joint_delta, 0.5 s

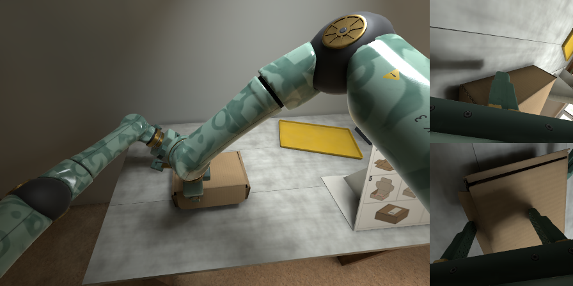R joints 117 -4 -129 102 98 -59 34, 444 25 90, 28 1 -96, 96 1 28, 86. L joints 66 17 -59 50 121 -82 40, 596 60 47, -4 -69 -72, 3 -72 69, 0. Torso joints 301. Base. Head -6 46. Camera 161 -8 558, 69 -7 -72, -10 -100 0

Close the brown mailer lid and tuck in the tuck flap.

R480496492487488507499499 L501499500496501498499500 T499 B500500500
